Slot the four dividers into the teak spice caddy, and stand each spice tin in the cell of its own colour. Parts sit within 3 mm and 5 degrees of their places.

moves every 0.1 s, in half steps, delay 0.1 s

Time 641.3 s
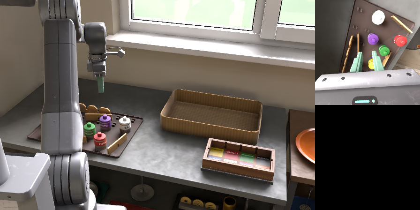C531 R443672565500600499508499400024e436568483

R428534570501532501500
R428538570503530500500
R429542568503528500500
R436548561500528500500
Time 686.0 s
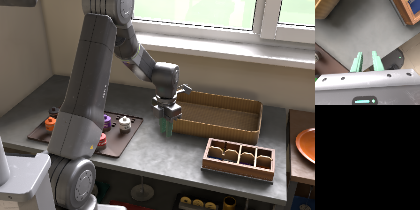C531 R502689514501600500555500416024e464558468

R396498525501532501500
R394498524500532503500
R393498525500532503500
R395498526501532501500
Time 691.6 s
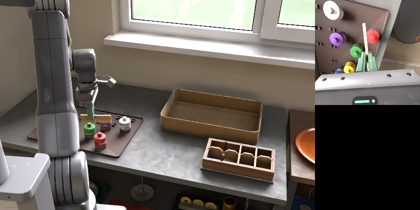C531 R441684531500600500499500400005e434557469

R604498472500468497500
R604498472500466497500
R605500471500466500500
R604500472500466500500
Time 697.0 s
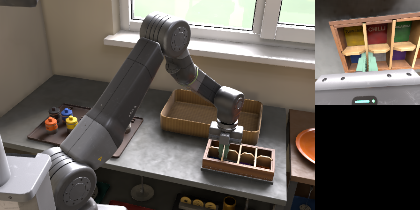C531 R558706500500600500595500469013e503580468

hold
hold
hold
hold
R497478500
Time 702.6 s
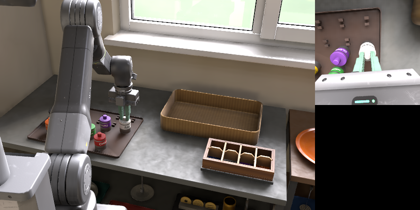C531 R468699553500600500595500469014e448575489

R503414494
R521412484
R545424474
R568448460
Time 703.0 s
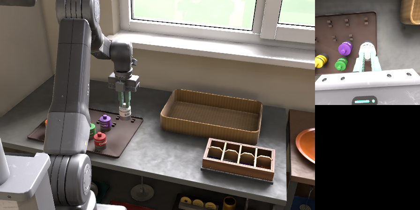C531 R469682552500600500595500469014e448567481

R584472450
R591488446
R592494444
R592498444
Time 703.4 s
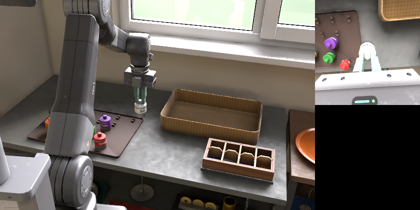C531 R487674542499600500595501469014e456561473

R592498444
R591498446
R591498446
R591498446
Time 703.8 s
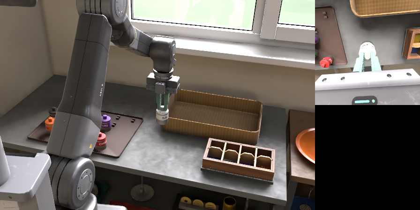C531 R507674530499600500595501469014e466559468

R591498446
R591498446
R589500444
R589500444
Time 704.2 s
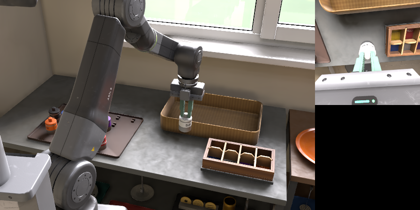C531 R528674518499600500595501469014e477560464

R591500446
R591504446
R588510446
R582520449
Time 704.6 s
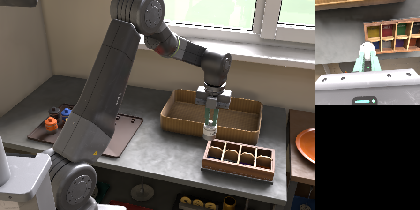C531 R548675505499600500595501469014e488563460

R573528456
R546534472
R518536487
R501522496
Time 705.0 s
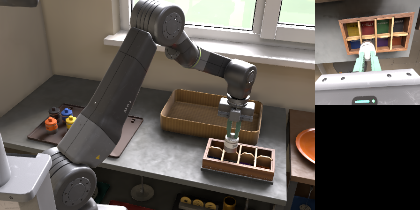C531 R564683496499600500595501469014e500570459

hold
R499496499
hold
hold
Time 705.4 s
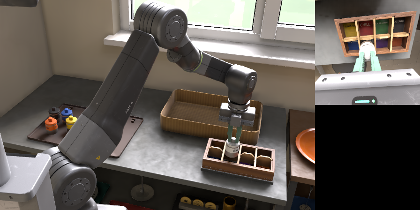C531 R565685496500600500595500469014e500570459

hold
R496496499
hold
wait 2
R497504497
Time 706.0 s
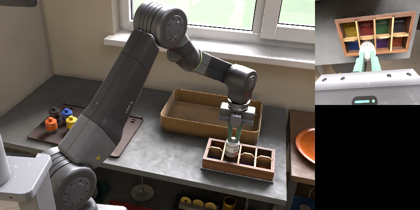C531 R564684496500600500595500469014e500570459

R497512494
R497520494
R497526497
R497530500
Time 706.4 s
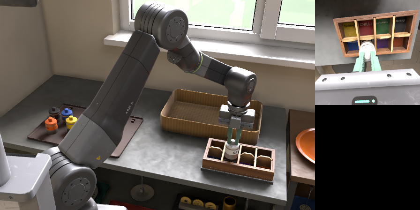C531 R564687495500600500595500469014e501571460

R499532499
R497528497
R497522497
R499512499
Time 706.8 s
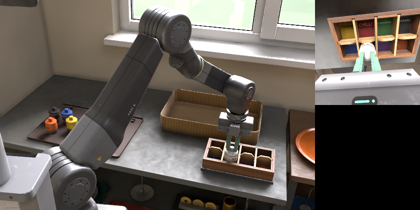C531 R564695495500600500595500469014e503574462

R499502499
hold
hold
R499500499501500499520
hold
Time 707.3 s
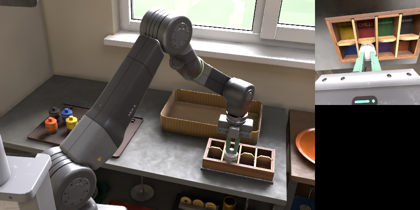C531 R564696495500600500595500469014e504575462

hold
hold
hold
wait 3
R499480499
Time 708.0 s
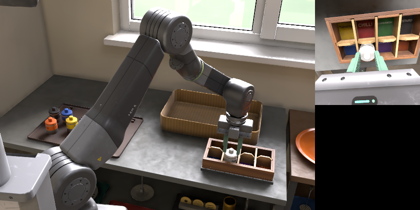C531 R564696495500600500595500469034e504575462

R492462500
R466454506
R438456513
R416466519
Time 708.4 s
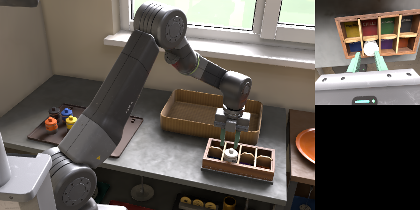C531 R560689497500600500595500469034e500571461

R404482522
R400492524
R400496524
R399498522
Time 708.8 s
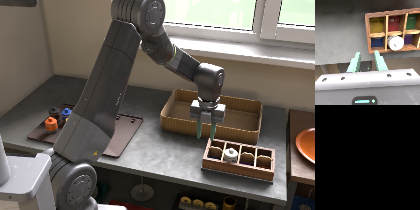C531 R539685502501600500595499469034e487563461

R397498524
R397498524
R399498522
R400498524
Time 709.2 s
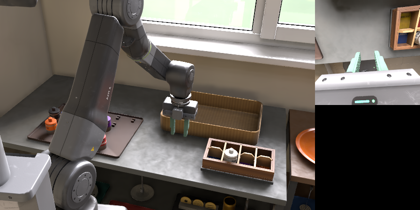C531 R514685509501600500595499469034e471557463

R400498524
R399498522
R399498522
R400498524
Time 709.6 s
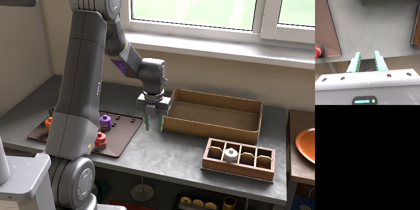C531 R491685514501600500595499469034e459555464

R401500522
R401500522
R400500524
R400504524
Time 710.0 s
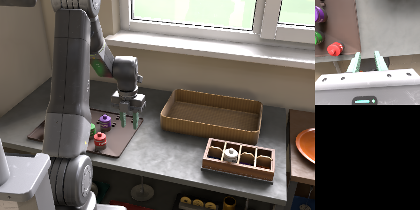C531 R472685519501600500595499469034e451555465

R401508522
R409516521
R420524517
R447532513
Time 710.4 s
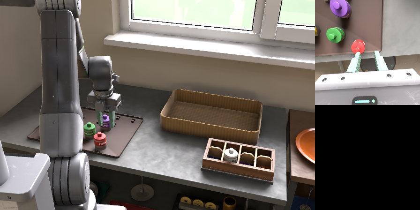C531 R451689525501600500595499469034e439556468

R475532506
R492518500
hold
hold
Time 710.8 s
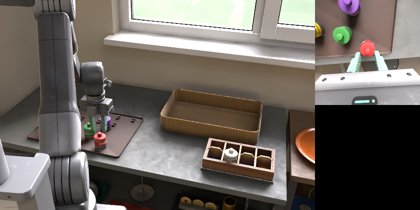C531 R445694526501600500595500469034e435560473

hold
R501500499
hold
R503500497
R504500498
hold
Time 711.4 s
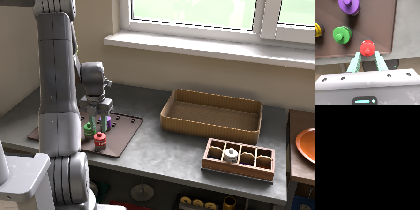C531 R446694526500600500595500469034e435560473

hold
hold
R499510499
R499522499
R499526499
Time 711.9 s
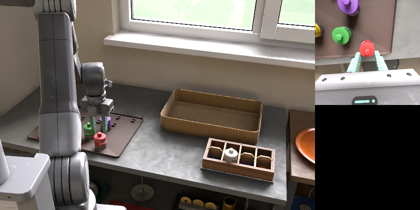C531 R446695526500600501595500469034e435560474

R500522497
R500514497
hold
hold
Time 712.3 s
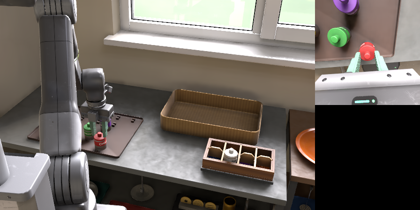C531 R446700526500600500595500469034e435563477

R501498499500500500466
hold
hold
hold
hold
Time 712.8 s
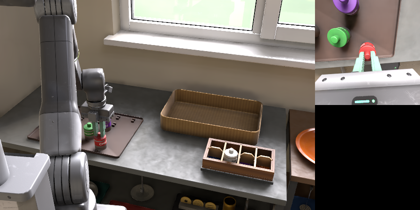C531 R446700526500600500595500469014e435563477

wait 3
R499480499
R499458499
R501432499
R504414498
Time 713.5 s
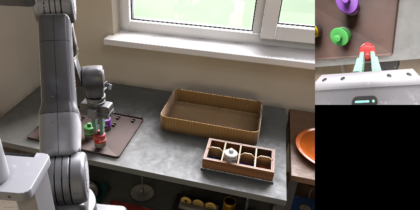C531 R445696526500600500595500469014e435561474

R518406495
R538410492
R568434490
R592460488
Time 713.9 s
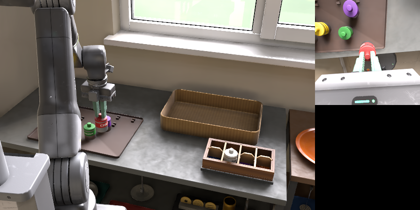C531 R450676526500600501595500469014e438552461

R604480486
R606490485
R606494485
R604498483
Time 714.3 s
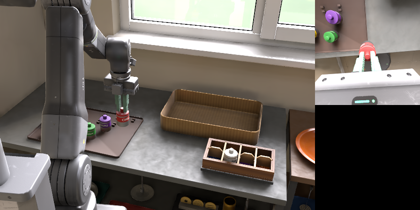C531 R472671523500600500595500469014e448550458

R604500483
R606498485
R606498485
R606498485
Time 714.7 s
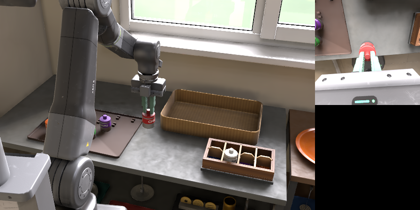C531 R495670519500600500595500469014e459552459

R604498483
R604498483
R606498485
R604498486
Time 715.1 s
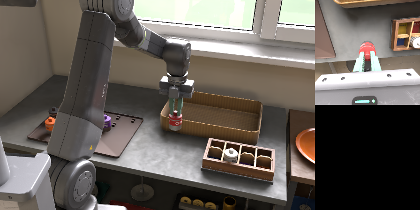C531 R522670516500600500595500469014e474557460

R603500485
R603500485
R603500485
R603504485
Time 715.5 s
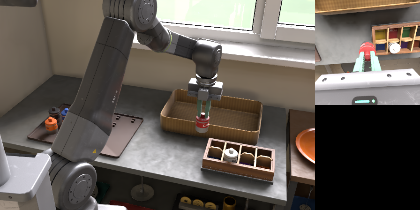C531 R546671512500600500595500469014e487563462

R599512486
R587520487
R558526489
R528528494
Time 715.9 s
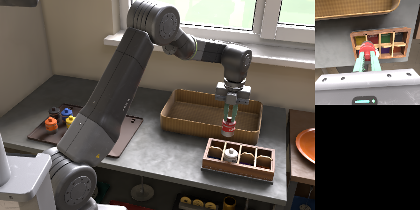C531 R567675509500600500595500469014e499573464

R508516497
R500504500
hold
hold
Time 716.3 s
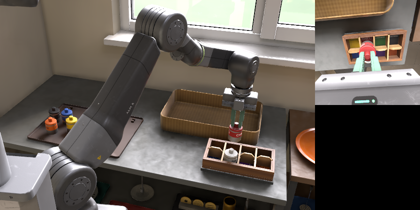C531 R569678509500600500595500469014e501574465

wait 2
R494496497
hold
R496496499
hold
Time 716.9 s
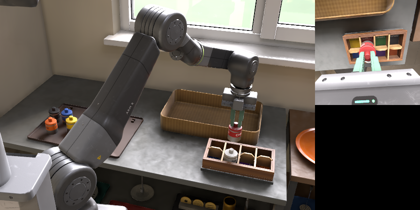C531 R569678509500600500595500469014e500574464

hold
R498508496
R498522496
R500534497
R499540499
